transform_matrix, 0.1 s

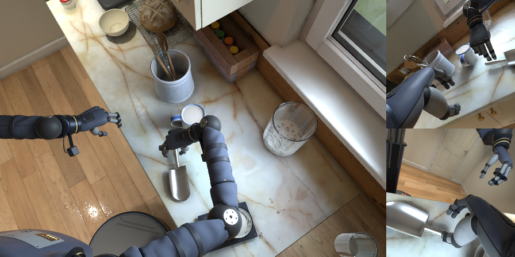R 482 -237 84, -15 17 -98, -27 94 20, 38, tips 15 20 124, 24 74 125, 6 74 125, -10 40 66, -21 39 60. L 500 -9 184, 11 -15 -98, -73 66 -18, 42, tips 15 -18 124, 24 -75 125, 6 -75 125, -10 -41 66, -21 -39 60. Camera 218 -422 1102, 35 12 -93, 21 -98 -5
right matrix: -0.952 -0.269 -0.148 0.482 -0.292 0.942 0.166 -0.237 0.094 0.201 -0.975 0.084; gripper: 0.038; thumb: 0.015 0.020 0.124; index: 0.024 0.074 0.125; middle: 0.006 0.074 0.125; ring: -0.010 0.040 0.066; little: -0.021 0.039 0.060
left matrix: -0.679 -0.726 0.109 0.500 -0.733 0.663 -0.154 -0.009 0.040 -0.185 -0.982 0.184; gripper: 0.042; thumb: 0.015 -0.018 0.124; index: 0.024 -0.075 0.125; middle: 0.006 -0.075 0.125; ring: -0.010 -0.041 0.066; little: -0.021 -0.039 0.060

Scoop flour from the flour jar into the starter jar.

right matrix: -0.957 -0.277 -0.089 0.483 -0.290 0.938 0.190 -0.236 0.031 0.208 -0.978 0.055; gripper: 0.039; index: 0.024 0.074 0.126
left matrix: -0.679 -0.726 0.109 0.500 -0.733 0.663 -0.155 -0.008 0.040 -0.185 -0.982 0.184; thumb: 0.015 -0.017 0.124; ring: -0.010 -0.041 0.065
